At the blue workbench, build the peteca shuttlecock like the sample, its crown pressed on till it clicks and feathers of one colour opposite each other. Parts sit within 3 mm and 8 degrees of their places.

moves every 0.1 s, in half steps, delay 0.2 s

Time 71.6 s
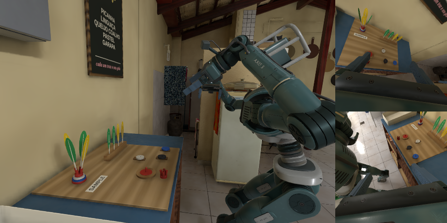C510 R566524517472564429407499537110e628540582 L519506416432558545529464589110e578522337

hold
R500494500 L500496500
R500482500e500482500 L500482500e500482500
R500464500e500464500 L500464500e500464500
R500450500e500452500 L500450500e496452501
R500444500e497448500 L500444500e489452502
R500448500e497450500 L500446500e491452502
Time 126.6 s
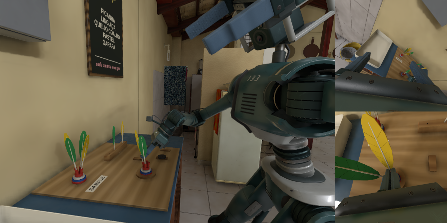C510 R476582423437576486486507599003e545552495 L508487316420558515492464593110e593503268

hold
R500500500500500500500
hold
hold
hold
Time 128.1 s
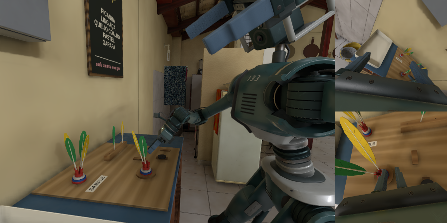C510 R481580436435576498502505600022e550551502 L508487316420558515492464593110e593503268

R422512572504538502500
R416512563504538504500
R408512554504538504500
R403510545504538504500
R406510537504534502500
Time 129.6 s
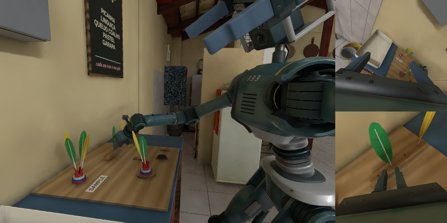C510 R438588467445572541560500580022e533545482 L508487316420558515492464593110e593503268

hold
R497502503500506500495
R493504504500510500500
R488506505500514500500
R488508508500516500500
R487508509500516500500
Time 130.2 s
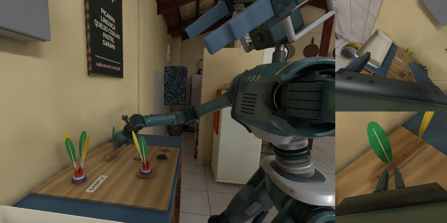C510 R437589467446572543562500578017e532545480 L508487316420558515492464593110e593503268

R487508509500514500500
R488510511
R490510512501504501500
hold
R497502503500500500500
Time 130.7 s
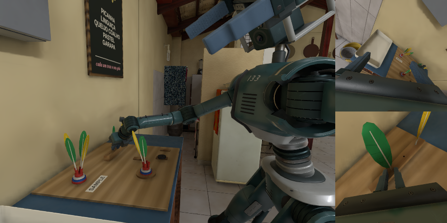C510 R434591470452572549571500570017e528543472 L508487316420558515491464593110e593503268

hold
R499500501500500500495
hold
hold
R500500500500500500497
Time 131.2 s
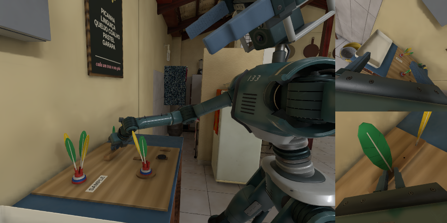C510 R433592471452572550572500569012e528542471 L508487316420558515492464593110e593503268

hold
R501500499500500500497
hold
R499500499500500500497
hold
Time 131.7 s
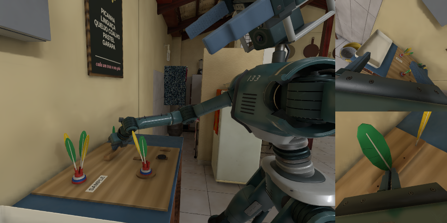C510 R433592471452572550572500569003e528542471 L508487316420558515492464593110e593503268

hold
R499500499499498501505
hold
hold
R499500499500500500500
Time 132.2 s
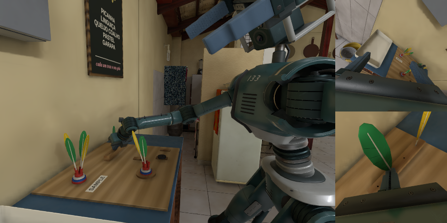C510 R433592471452572550572499569003e528542471 L508487316420558515492464593110e593503268

hold
hold
hold
hold
R499484499
R499466499
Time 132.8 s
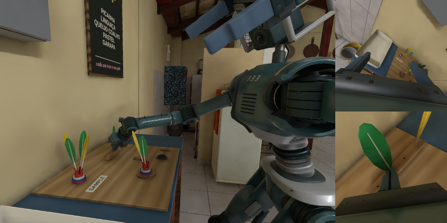C510 R433592471452572550572499570003e528542471 L508487316420558515492464593110e593503268

R499450499499498501500
R501450499499496501500
R500464497499490501500
R500484503499482501500
R499498501498474504500
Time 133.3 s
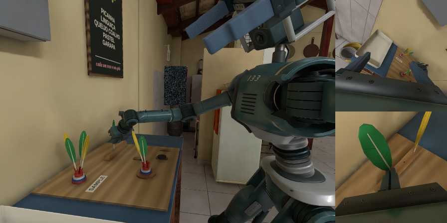C510 R433582470450572548569500572003e528540476 L508487316420558515492464593110e593503268

R500502500497468506500
R505500493496464504500
R512496489496462504500
R521496481497462506500
R528496474497464506500
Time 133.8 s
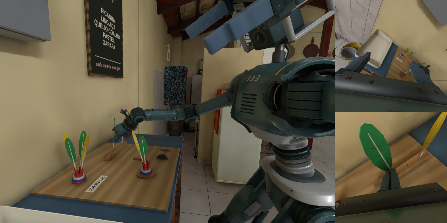C510 R434581469436571529546505589003e535543488 L508487316420558515492464593110e593503268

R537496466496464504500
R544492460496462504500
R550492454496462504500
R553492454496462504500
R553492454497462506500
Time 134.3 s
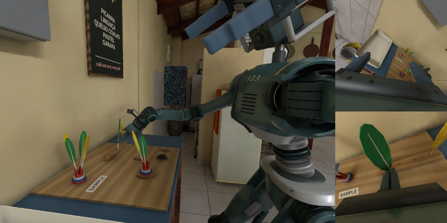C510 R444579460427569504514510599003e545546501 L508487316420558515492464593110e593503268

R553490454497462506500
R554492453496464504500
R554490453496464504500
R554492453496462504500
R556490454496462504500e529494525
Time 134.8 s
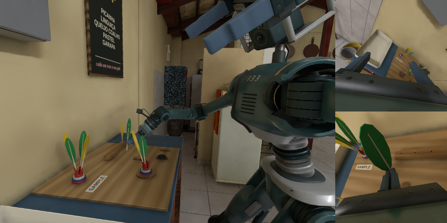C510 R456577449427565480484513598003e552545509 L508487316420558515492464593110e593503268

R556490454494464505500
R557490453495464507500
R557492453497462506500
R556492457496462504500
R548492464497468503500
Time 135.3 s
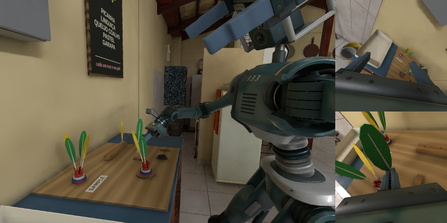C510 R473574436437560451449515585003e559543516 L508487316420558515492464593110e593503268

R540496469497476503500
R525506477499484501500
R513516485499490501500
R503514492
R500506497
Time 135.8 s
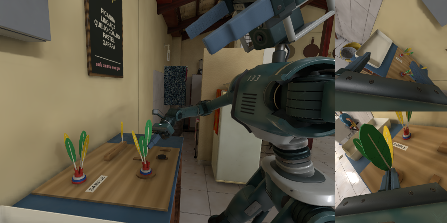C510 R481574429446558438433515573003e561541518 L508487316420558515492464593110e593503268

hold
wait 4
R499506499
R499510496
R499514496
R500512497
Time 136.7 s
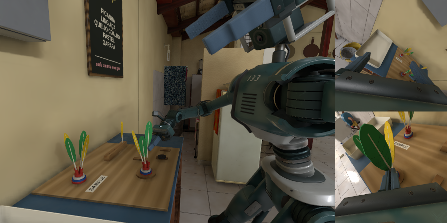C510 R481575428446557438433515572003e561541518 L508487316420558515492464593110e593503268

R500514497
R500514497
R500510497
hold
hold
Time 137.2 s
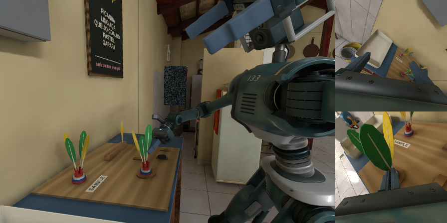C510 R481579427446557438433515572003e561543517 L508487316420558515492464593110e593503268

hold
hold
hold
R499506499501502499500
R499514496
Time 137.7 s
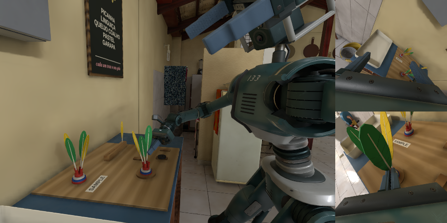C510 R481579427446557438433515572003e561543517 L508487316420558515492464593110e593503268

R499516496500504500500
R500514497
R500506500500502500500
hold
R500500500
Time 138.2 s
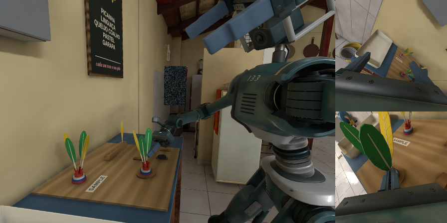C510 R481582426445558439434515574003e561545515 L508487316420558515492464593110e593503268

hold
hold
R500500500500500500511
hold
hold
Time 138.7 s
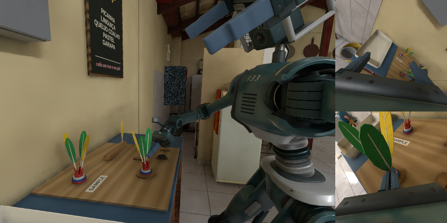C510 R481582426445558440435515574003e561545515 L508487316420558515492464593110e593503268

hold
hold
hold
R512502510
R526504522
R537508537500502500500
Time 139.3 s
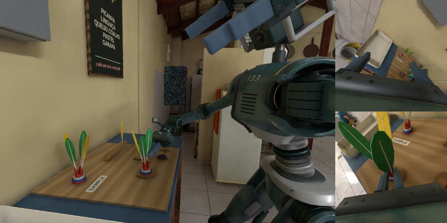C510 R481582426445558440435515574014e561545516 L508487316420558515492464593110e593503268

R535508544500504500508
R513506550501508501500
R483502553504514502500
R457504566504522502500
R443504582504530502500
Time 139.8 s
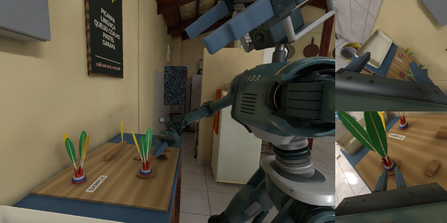C510 R488584436443558442437515576022e570542522 L508487316420558515492464593110e593503268

R436504593506532503500
R433504596506534503500
R433504596506534503500
R435504595506534503500e495514491
R436504596506534503500e492516488
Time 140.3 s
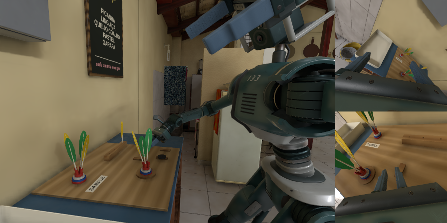C510 R474585457430559460457510590022e572541523 L508487316420558515492464593110e593503268

R438504598507534502500e485514487
R435502598508534503500
R436502596507534505500
R441506587506530503500
R447506573504526502500
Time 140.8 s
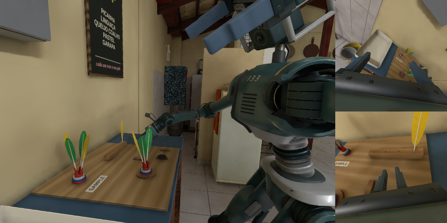C510 R457586482420559487486504599022e568544520 L508487316420558515492464593110e593503268

R454508547504516502500
R466512523501508501500
R481508509
R494502503
R500500500
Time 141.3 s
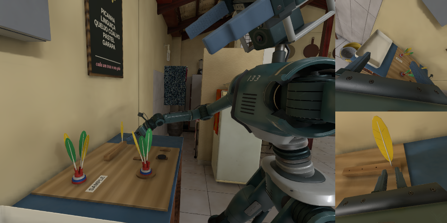C510 R444588498418558504505500600022e560546514 L508487316420558515491464593110e593503268

hold
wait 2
R490504498500500500495
R480508499
R475510499
R476508500
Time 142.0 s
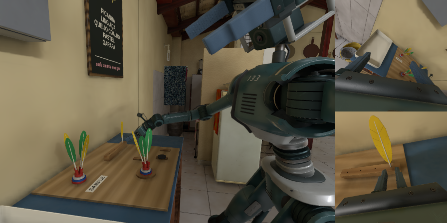C510 R443589498418557504505500600019e560547514 L508487316420558515492464593110e593503268

R482506501
R486506499
R490504501
hold
R500500500
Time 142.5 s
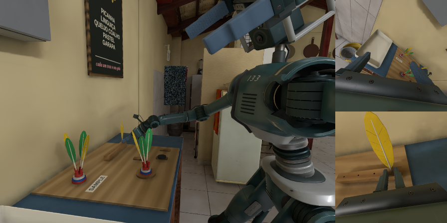C510 R437591498418557504505500600017e554547510 L508487316420558515492464593110e593503268

R501500499500500500495
hold
hold
R500500500500500500497
hold
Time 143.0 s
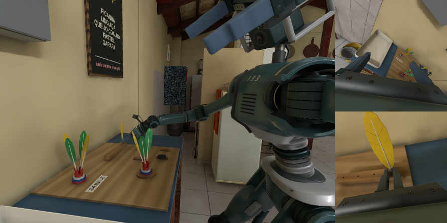C510 R437591498418557504505500600012e554547510 L508487316420558515492464593110e593503268

R500500500500500500497
hold
R500500500
R500500500500500500497
hold
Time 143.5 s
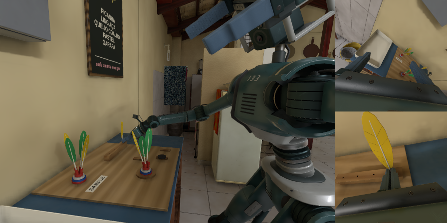C510 R437591498418557504505500600003e554547510 L508487316420558515492464593110e593503268

hold
R500500500500500500505
hold
hold
hold
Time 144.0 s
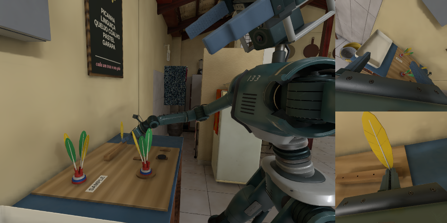C510 R437591498418557504505500600003e554547510 L508487316420558515492464593110e593503268

hold
R500484500
R501466499
R503450497
R510448491
R525462471500498503500
R545480454501496504500
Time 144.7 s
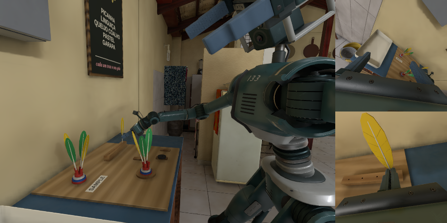C510 R438583497418557504505500600003e555544513 L508487316420558515492464593110e593503268

R562492438501496507500e545528511
R571492427501496507500
R576494420502496509500
R576492420502496509500
R576494420501496507500
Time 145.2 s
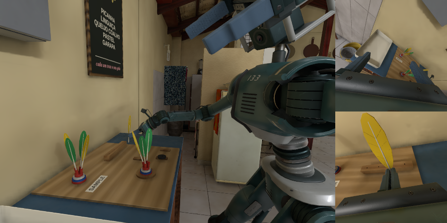C510 R452579483415553502502499600003e564548515 L508487316420558515492464593110e593503268

R576494420501496507500
R576494420501496507500
R576492420502496509500
R573492417502496509500
R570492414501496507500
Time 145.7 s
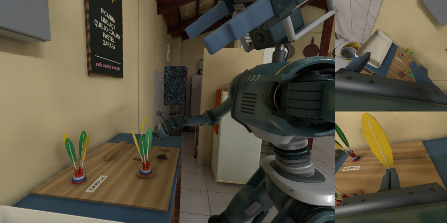C510 R474576460411546500499497600003e574556514 L508487316420558515492464593110e593503268

R565492411501496507500
R562492408502496509500
R559492405502496509500
R552492406501496507500e500552432
R535494417501496507500e496544433
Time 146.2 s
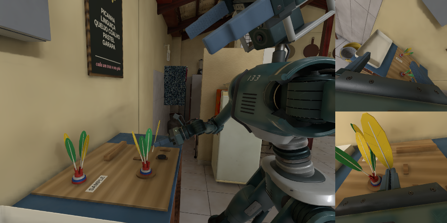C510 R491574437408539498495495600003e575568503 L508487316420558515491464593110e593503268

R514496430500496506500
R482498454501498504500
R457502474
R455508489
R468512497
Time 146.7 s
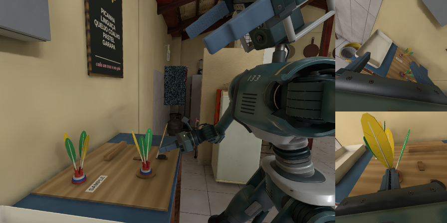C510 R493573422406535496494494600003e573574491 L508487316420558515492464593110e593503268

R484510501
hold
hold
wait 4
R497504500
R496510501
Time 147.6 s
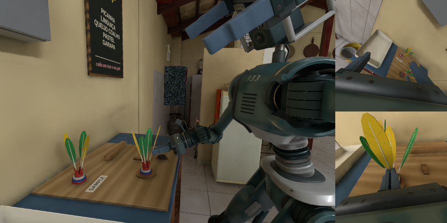C510 R487575421407535496493494600003e569574488 L508487316420558515492464593110e593503268

R497510500
R497510500
R497512500
R497514500
R499510501
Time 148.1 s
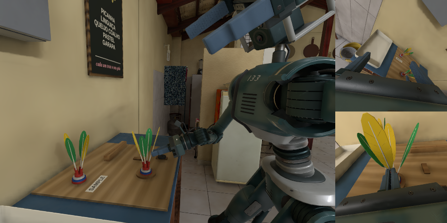C510 R486577421407535496493494600003e570574489 L508487316420558515492464593110e593503268

hold
hold
hold
R497506500500498497500
R494514500
R493516501502498496500
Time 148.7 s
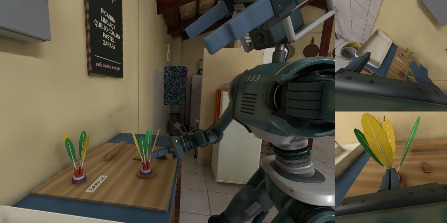C510 R486579421407535496493495600003e570574489 L508487316420558515492464593110e593503268

R496512501502498496500
R499506501
hold
hold
hold
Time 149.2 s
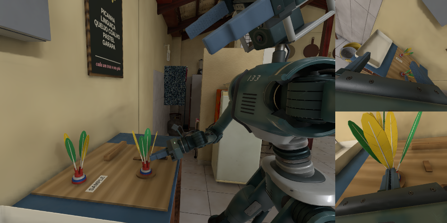C510 R485582421408538494491494599003e570574489 L508487316420558515492464593110e593503268

R500500500500500500511
hold
hold
hold
hold
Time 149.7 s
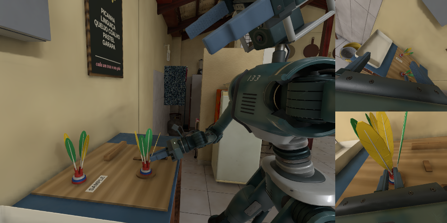C510 R485582421408538494491494599014e570574489 L508487316420558515492464593110e593503268

hold
R514502501
R530504503
R548508505
R559506505499500496540
R561498504498500489540
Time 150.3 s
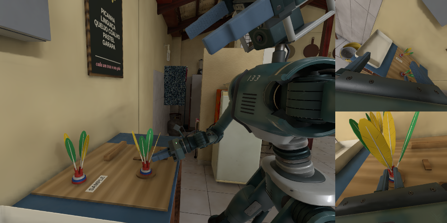C510 R488582422408538494491494599014e572574490 L508487316420558515492464593110e593503268

R557484503497502481540
R551476502495504477500
R547476501497504476500
R537482502498502480500
R524486500498502486500
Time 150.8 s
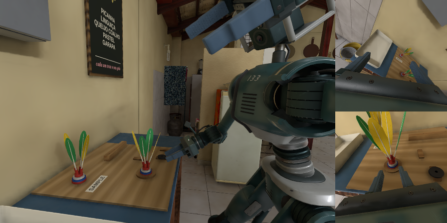C510 R504579423414550494493498600051e577575491 L508487316420558515492464593110e593503268

R511492501
hold
hold
hold
hold
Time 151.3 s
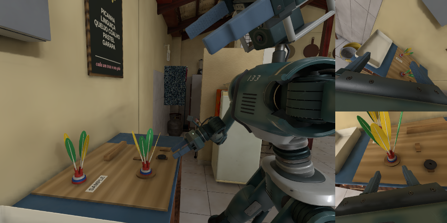C510 R508577423418557495494500600059e576576489 L508487316420558515492464593110e593503268

hold
hold
hold
hold
hold
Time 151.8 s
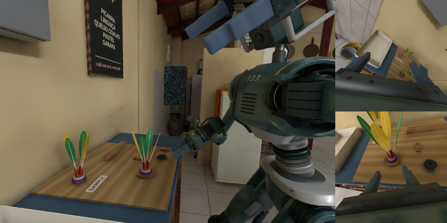C510 R508577423418557495494500600059e576576489 L508487316420558515492464593110e593503268

hold
hold
hold
hold
hold
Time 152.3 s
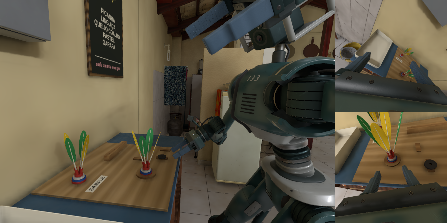C510 R508577423418557495494500600059e576576489 L508487316420558515492464593110e593503268

done
